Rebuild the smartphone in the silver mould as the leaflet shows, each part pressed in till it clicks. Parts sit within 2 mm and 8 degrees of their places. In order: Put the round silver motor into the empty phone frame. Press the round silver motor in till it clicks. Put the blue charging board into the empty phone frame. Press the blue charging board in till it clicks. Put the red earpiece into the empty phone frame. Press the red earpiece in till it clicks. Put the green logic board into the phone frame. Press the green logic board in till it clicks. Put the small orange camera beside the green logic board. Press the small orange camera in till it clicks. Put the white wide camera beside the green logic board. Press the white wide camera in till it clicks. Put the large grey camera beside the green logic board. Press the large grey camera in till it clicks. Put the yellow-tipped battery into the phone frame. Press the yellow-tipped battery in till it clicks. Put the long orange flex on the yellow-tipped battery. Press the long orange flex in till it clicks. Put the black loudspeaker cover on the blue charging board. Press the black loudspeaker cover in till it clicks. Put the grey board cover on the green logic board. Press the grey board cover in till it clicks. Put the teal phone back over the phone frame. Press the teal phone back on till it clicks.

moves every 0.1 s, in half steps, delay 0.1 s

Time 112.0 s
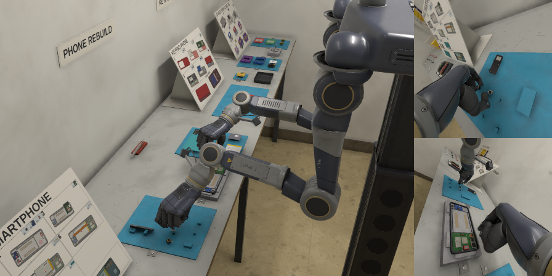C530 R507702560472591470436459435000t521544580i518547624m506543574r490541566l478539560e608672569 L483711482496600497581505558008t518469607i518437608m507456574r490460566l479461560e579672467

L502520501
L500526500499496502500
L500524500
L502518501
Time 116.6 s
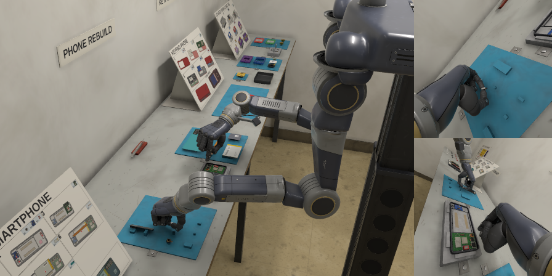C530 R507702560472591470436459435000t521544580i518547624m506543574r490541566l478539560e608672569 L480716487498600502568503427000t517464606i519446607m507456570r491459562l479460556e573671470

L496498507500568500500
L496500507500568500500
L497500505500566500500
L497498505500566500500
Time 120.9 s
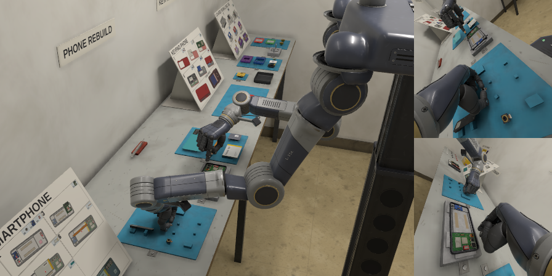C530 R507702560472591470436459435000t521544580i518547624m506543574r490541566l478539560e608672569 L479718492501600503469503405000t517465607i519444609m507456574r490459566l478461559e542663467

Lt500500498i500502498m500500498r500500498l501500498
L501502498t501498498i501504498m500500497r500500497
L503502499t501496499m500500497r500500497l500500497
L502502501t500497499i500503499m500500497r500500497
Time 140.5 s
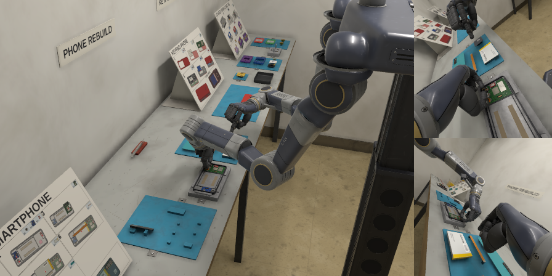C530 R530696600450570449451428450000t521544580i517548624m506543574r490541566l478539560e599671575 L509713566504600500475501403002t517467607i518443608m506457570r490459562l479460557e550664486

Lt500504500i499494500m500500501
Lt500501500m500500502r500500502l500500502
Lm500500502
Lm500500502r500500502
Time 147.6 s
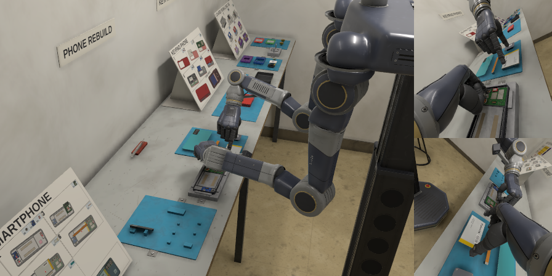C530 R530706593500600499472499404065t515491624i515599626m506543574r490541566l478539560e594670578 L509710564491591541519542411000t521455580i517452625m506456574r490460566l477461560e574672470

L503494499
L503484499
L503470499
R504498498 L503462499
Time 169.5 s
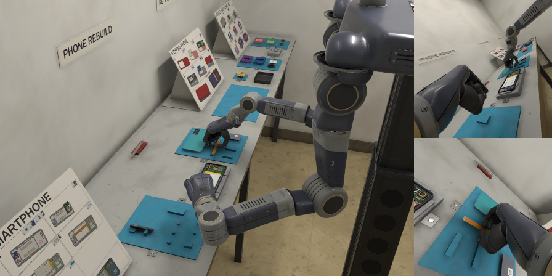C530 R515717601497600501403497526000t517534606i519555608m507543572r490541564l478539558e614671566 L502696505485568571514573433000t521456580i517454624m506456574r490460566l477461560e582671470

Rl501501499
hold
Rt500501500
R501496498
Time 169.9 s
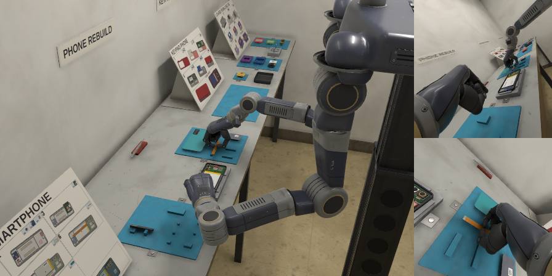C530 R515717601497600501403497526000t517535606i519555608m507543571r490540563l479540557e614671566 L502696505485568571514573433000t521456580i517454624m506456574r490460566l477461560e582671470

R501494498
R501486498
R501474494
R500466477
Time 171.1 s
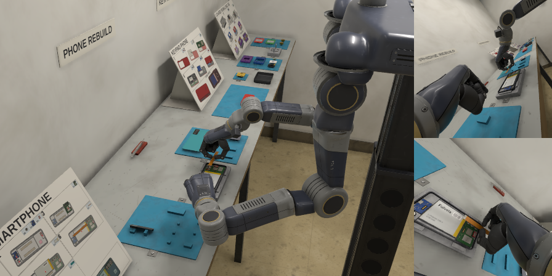C530 R512707560497600501404497527000t517535606i519555608m507543571r490540563l479540557e613671571 L502696505485568571514573433000t521456580i517454624m506456574r490460566l477461560e582671470

R494514425500502500500t500502499
R497516452
R501512478
R501506494
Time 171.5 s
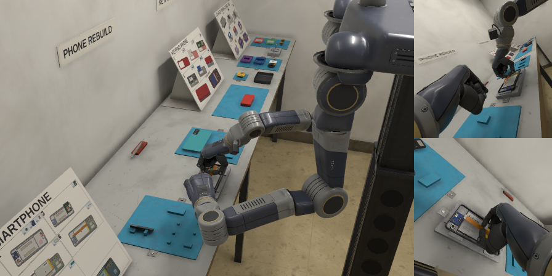C530 R510711545497600502404497528000t517535606i519555608m507543571r490540563l479540557e608672571 L502696505485568572514573433000t521456580i517454624m506456574r490460566l477461560e582671470

hold
R502500501
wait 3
R502500501
R502502501
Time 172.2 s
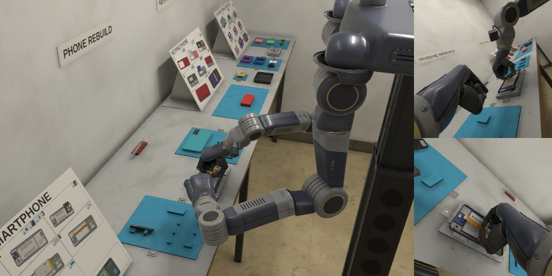C530 R510711544497600501404497527000t517535606i519555608m507543571r490540563l479540557e608672571 L502696505485568572514573433000t521456580i517454624m506456574r490460566l477461560e582671470

R502504501501498503500
R502504501
R502506501503498502500
R501508503503496502500
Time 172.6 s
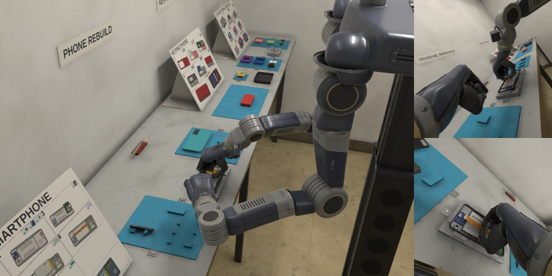C530 R510713545495600503403495526000t517535606i519555608m507543571r490540563l479540557e608672571 L502696505485568572514573433000t521456580i517454624m506456574r490460566l477461560e582671470

R502506501
R502504501
hold
R502502501
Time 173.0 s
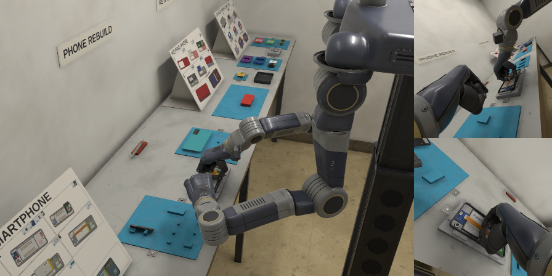C530 R510714545495600503403495525000t517535606i519555608m507543571r490540563l479540557e609672571 L502696505485568571514573433000t521456580i517454624m506456574r490460566l477461560e582671470

hold
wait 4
Rt500501500i500501500r500500501
Rt500498500i499505500m500500502r500500502l500499501
R503500499t500497500i499507500l500500502
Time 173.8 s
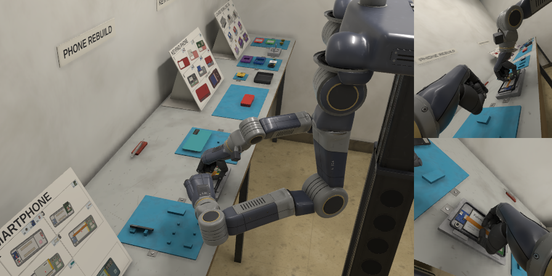C530 R510714545495600503403494525002t517534606i518558608m507543572r491540564l479539558e609672571 L502696505485568572514573433000t521456580i517454624m506456574r490460566l477461560e582671470

Rt500497501i499506500m500500502r500500502l500500502
Rm500500502l500500501
hold
Rt500498500
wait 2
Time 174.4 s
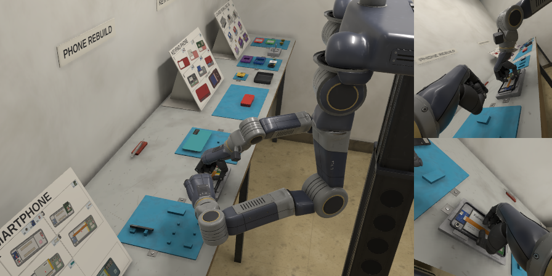C530 R510714545495600503403495525007t517531606i518562608m507543575r491540566l479539559e609672571 L502696505485568572514573433000t521456580i517454624m506456574r490460566l477461560e582671470

hold
R502498501
hold
Rt500500501
Rt500501500
hold
R502496501
R502492501
R502482501
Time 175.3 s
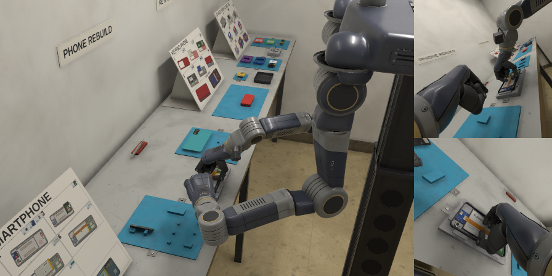C530 R510714545495600503403495525006t517531606i518562608m507543575r491540566l479539559e609672571 L502696505485568572514573433000t521456580i517454624m506456574r490460566l477461560e582671470

R503470499
R503462499
R501460498
R500466500
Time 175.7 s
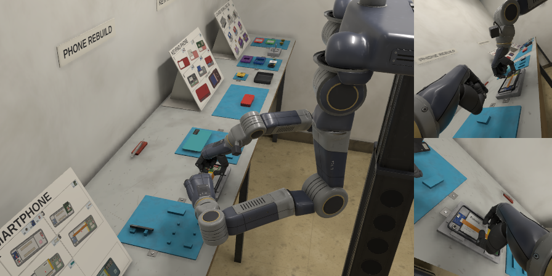C530 R510706545495600503403494525006t517531606i518562608m507543575r491540566l479539559e608672571 L502696505485568572514573433000t521456580i517454624m506456574r490460566l477461560e582671470

R502478501
R502490501
hold
hold
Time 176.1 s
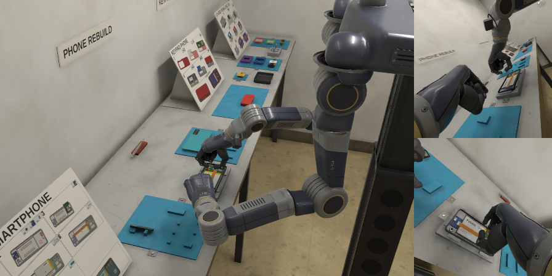C530 R510703545495600503403495525006t517531606i518562608m507543575r491540566l479539559e607672571 L502696505485568572514573433000t521456580i517454624m506456574r490460566l477461560e582671470

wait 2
Rt504502501i500503502
Rt524513502i498520509m499501514r499499505l500500501
Rt541530495i501553507m496531546r498509535l499500516
Rt542545482i504565494m497583543r493551553l493521540
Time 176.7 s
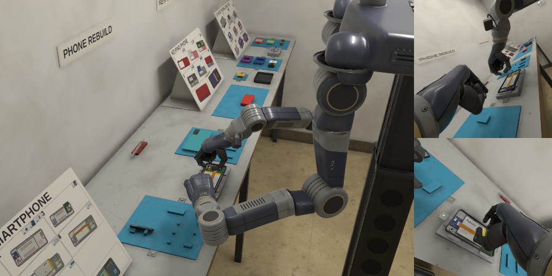C530 R510703545495600503403495525014t552551607i517602619m504558612r489542591l478538571e607672571 L502696505485568572514573433000t521456580i517454624m506456574r490460566l477461560e582671470

Rt521552471i510555479m499600511r493595530l482564536
Rt496545471i509529481m502571484r495586498l481578508
Ri505511491r499547482l487554488
Rt490510494i500498502m500505495l497517491
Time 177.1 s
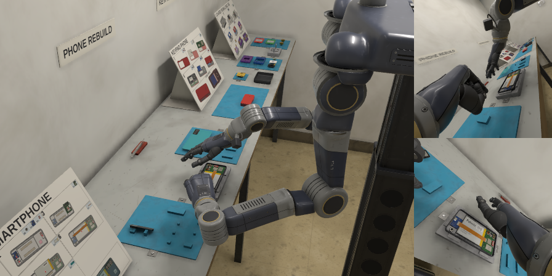C530 R510703545495600503403495525029t560601575i526643598m505647609r483636606l459614593e607672571 L502696505485568572514573433000t521456580i517454624m506456574r490460566l477461560e582671470

Rt498494505i494476520m499480512r500494504l499502498
Rt496479512i491445529m499433515r502457516l503480511
Rt487466512i493419520m501405482r505415497l511444508
Rt474458503i497436507m503426456r506418460l517428478
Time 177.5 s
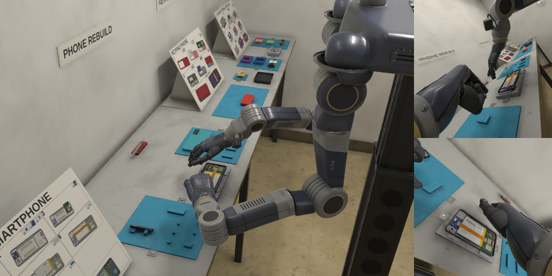C530 R510703545495600503403495525000t547577588i516572629m505559609r487567613l467573604e607672571 L502696505485568572514573433000t521456580i517454624m506456574r490460566l477461560e582671470

Rt472463496i501461497m502468458r505452452l514448460
Rt480475493i501487497r502488470l509482463
Rm500498493
Ri500495498m500500495r500500494
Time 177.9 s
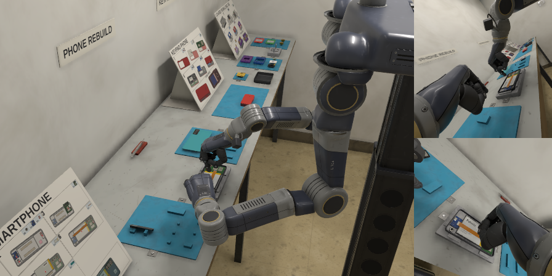C530 R510703545495600503403495525000t523546581i517549625m506543577r490540571l477538561e607672571 L502696505485568572514573433000t521456580i517454624m506456574r490460566l477461560e582671470

Rt498498499i500498500m500500497r500500495 Lt499500502i499495501
Lt499501515i498481505
Lt497517537i497461504l501500500
Lt495545541i498451500
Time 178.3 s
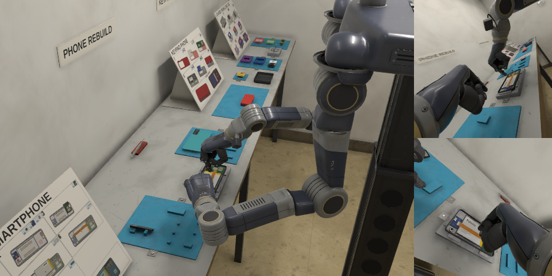C530 R510703545495600503403495525000t521544580i517548625m506544575r490540566l478538560e607672571 L502696505485568572514573433000t520458599i515435628m506456574r490460566l478461560e582671470

Lt496553524i500459495l501500500
Lt498537505
Lt499517497
hold
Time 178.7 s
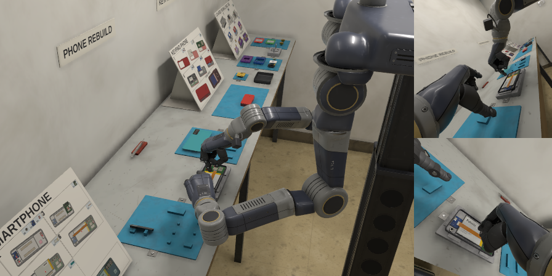C530 R510703545495600503403495525000t521544580i517548625m506544575r490540566l478538560e607672571 L502696505485568572514573433067t516509624i515399625m506456574r490460566l478461560e582671470

hold
Lt500501500
hold
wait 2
R504500500501490505500 L493500496493490500500t500490501i500504500
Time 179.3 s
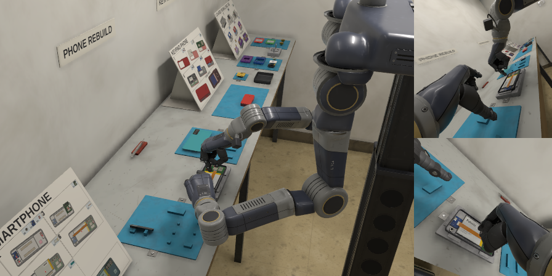C530 R510703545494600503403494524000t521544580i517548625m506544575r490540566l478538560e607672571 L502696505484569571514573433069t515512623i515399625m506456574r490460566l478461560e582671470

R504500500501476510500 L480500491486476501500
R506502501501462514500 L467502486476462502500t500492501
R509506501499450518500 L455504481467450502500t500496500
R508506502497446521500 L449502480464446498500
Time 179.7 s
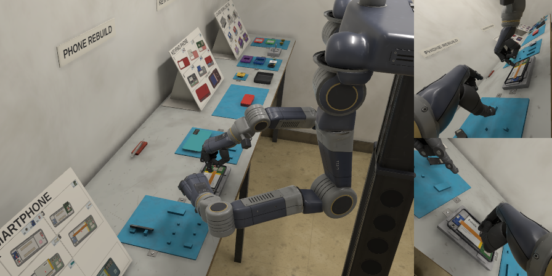C530 R511704544483599499402483492000t521544580i517548625m506544575r490540566l478538560e617671571 L493697500466581547537558427054t515501624i515407627m506456574r490460566l478461560e590670469

R505504503495446520500 L448502482465446496500
R504504505494450519500 L448502482468448495500t500497501i500494499m500500499r500500499
R504506505494454519500 L453502482471454495500m500500498r500500498l501500498
R503506502493456517500 L454502483471456495500t500501500i500497498m500500501r500501500l501500500
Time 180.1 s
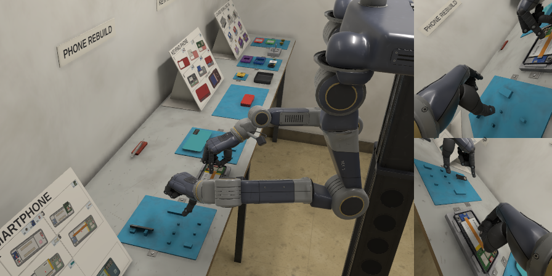C530 R511705545472595488413470462000t521544580i517548625m506544575r490540566l478538560e624670569 L482699495459590516562540433053t515498625i515404627m506456573r490460565l479461559e594670466

R503506502492458514500 L453502485470458492500m500500501r500500501
R503504502490460513500 L452502484472460489500l500500501
R502504501491462511500 L448504482473458487500
R502508501492472509500 L442508481471454483500
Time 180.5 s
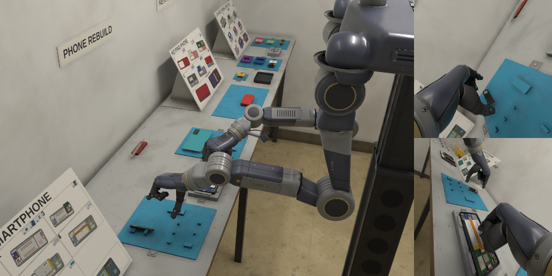C530 R511706545469591472433458439000t521544580i517548625m506544575r490540566l478538560e619671568 L470700490469593480586518453054t515501624i516407627m506456574r490460566l479461560e583671467

R502512501494484506500 L439510479470454480500t500499500i500494498
R503514499497492501500 L451512481476462482500t500497500m500500499r500500499l500500499
R503514499 L469516487485474487500m500500498r500500498l500500498
R503512499 L488516493491486495500m500500497r500500498
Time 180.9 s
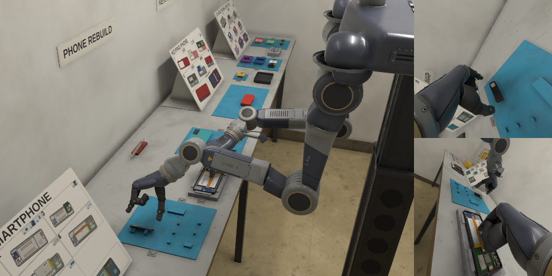C530 R511709545470590468437456436000t521544580i517548625m506544575r490540566l478538560e616671568 L461703486487591461596502473052t515498624i516406627m506456573r490460565l479461559e565670473

R503510499 L499510497i500496499r500500498l500499498
R503510499i500499500 L503506499
R503516499 Lt500502500i500497498m500500503r500500502l500500502
R503520499 Li500498499
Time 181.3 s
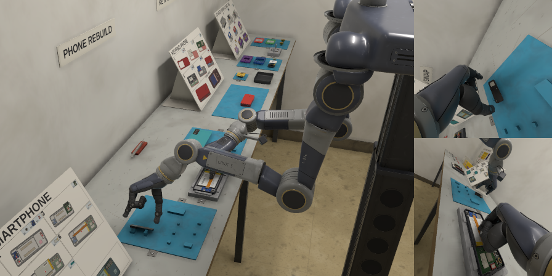C530 R511711545469589468437455436000t521544580i517548625m506544575r490540566l478538560e616671568 L461705485488591459597502475053t515498624i516405627m506456572r490460564l478460558e564670473

R503520499
R503524499i499500500 Lt500501500
R503524499503500499500 Ll501500500
R503522499 Li500495498
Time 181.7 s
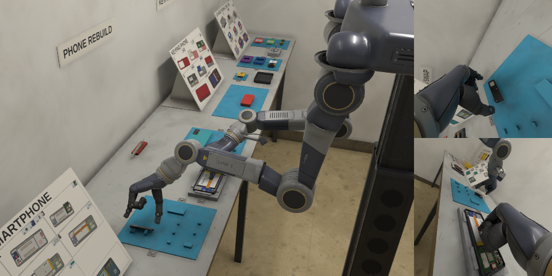C530 R511711545468589467438454436000t521544580i517548625m506544575r490540566l478538560e616671568 L461705485488591459597502475053t515500624i516407627m506456574r490460566l478461560e564670473

R501518498 Lt500498500i500494498m500500499r500500499l501500499
R501512498 Lm500500498r500500498
R501504498 Lm500500497l500500498
R501494498
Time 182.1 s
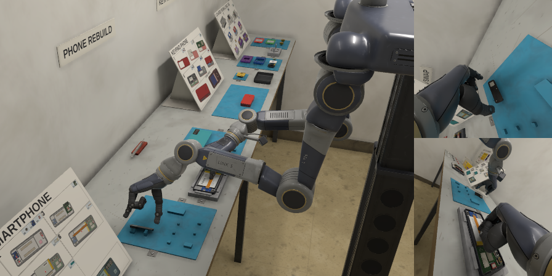C530 R511710545469589468437455436000t521544580i517548625m506544575r490540566l478538560e616671568 L460705485488591459597502475052t515498624i516406627m506456572r490460564l479461558e564670473

R503482499 Lr500500499
R503468499
R503464499i500501500
R503472499i500501500 Lr500499499
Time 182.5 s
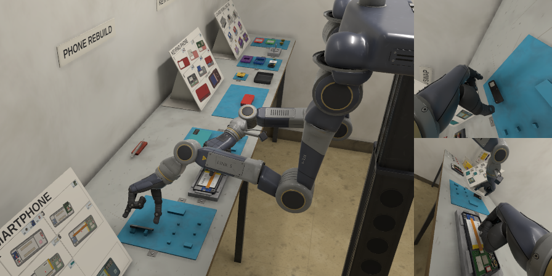C530 R511705545469590469437456436000t521544580i517547624m506544575r490540566l478538560e617671568 L460705485488591459597502475052t515498624i516405627m506456571r490460563l479461557e564670473

R503480499i500501500
hold
Ri500502501 Lm500500499
Ri500502501
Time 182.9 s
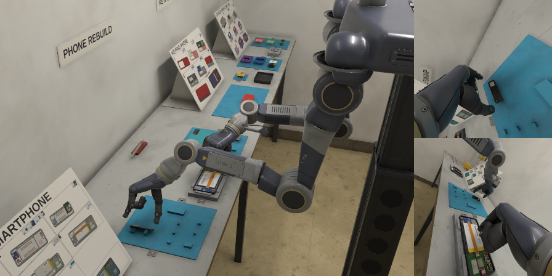C530 R511702545469590469437456436000t521544580i518546624m506544575r490540566l478538560e617671568 L460705485488591459597502475052t515498624i516405627m506456571r490459563l479461557e564670473

hold
hold
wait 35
L502504501
L502514501
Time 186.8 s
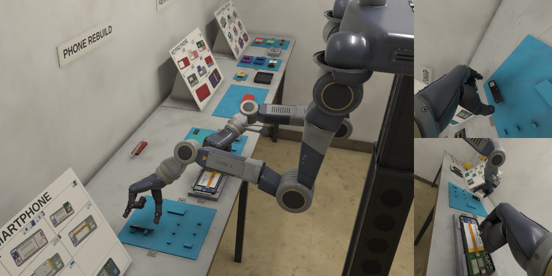C530 R511703545469590469437456436000t521544580i518548625m506544575r490540566l478538560e617671568 L460706486488591460597502475052t515498624i516405627m506456570r490459563l479461557e564670473

L502522501
L504528500
L504526500
L502520501
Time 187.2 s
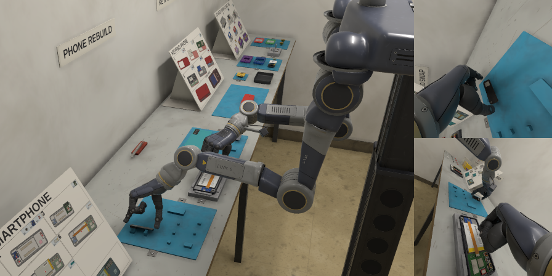C530 R511703545469590469437456436000t521544580i518548625m506544575r490540566l478538560e617671568 L461711486488591459597501475052t515498624i516405627m506456570r490459563l479461557e565670473

L500512500501500503500
L503506499
L503504499
hold
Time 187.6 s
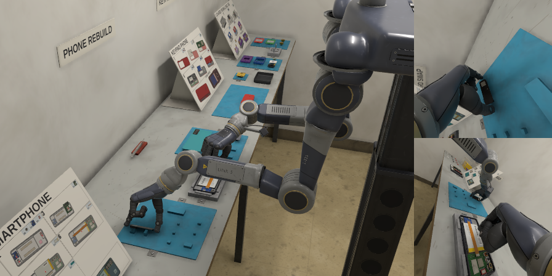C530 R511703545469590469437456436000t521544580i518548625m506544575r490540566l478538560e617671568 L461714486487591460597503475052t515498624i516405627m506456570r490459563l479461557e565671472

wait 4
Lt500497498i499500499m500500504r500501503l500500502
Lt500495494i500504498
Lt500494493i500503498
Lt500496494i500502497
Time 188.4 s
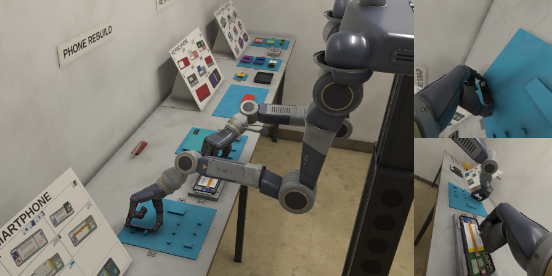C530 R511703545469590469437456436000t521544580i518548625m506544575r490540566l478538560e617671568 L461714486487591460597503475044t515492618i515410625m506456574r490460566l479461559e565671472

Li500504495
Lt500496500i500502501m500500498r500500499l500500499
Lm500500497r500500498l500500498
Lt500494495i500504502m500500497r500500497l501500497
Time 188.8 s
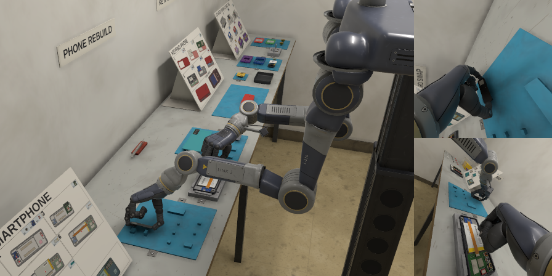C530 R511703545469590469437456436000t521544580i518548625m506544575r490540566l478538560e617671568 L461714486487591460597503475042t516490617i515408625m506456573r490460565l478461558e565671472

Lm500500497
Lt500498498m500500497r500499498l500499498
Lt499498498
Lr499499498
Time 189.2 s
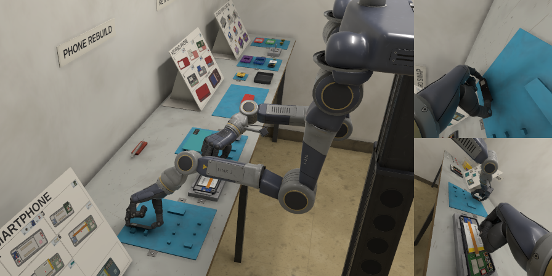C530 R511703545469590469437456436000t521544580i518548625m506544575r490540566l478538560e617671568 L461714486487591460597503475039t516487614i515410625m506456569r490459562l479460556e565671472

L502498501
L502496504
L504496505
L505496507503500499500
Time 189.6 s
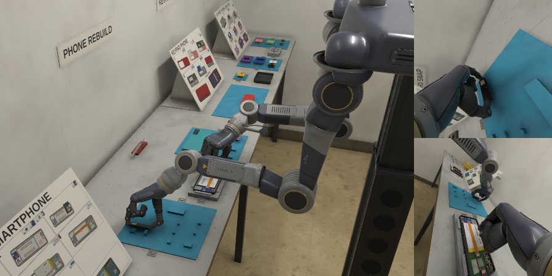C530 R511703545469590469437456436000t521544580i518548625m506544575r490540566l478538560e617671568 L461713487487591460597503475039t515487612i515409625m506456569r490459561l478460555e565671472

L506498513505502499500
L510496515514502496500
L513498514526502494500
L516500512536504493500
